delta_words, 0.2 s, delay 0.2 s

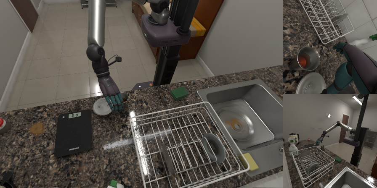R -111 570 355, -12 98 -18, 65 -6 -75, 96, tips 14 -27 114, 21 120 115, 4 122 116, -12 122 112, -29 118 92. Camera 679, 5 82 58, 100 -6 0

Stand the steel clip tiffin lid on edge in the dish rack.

R left 55 down 58 away 22 tipnear 1 ccw 1 tipleft 5t501500500i500501500m500499500r500500500l500500500
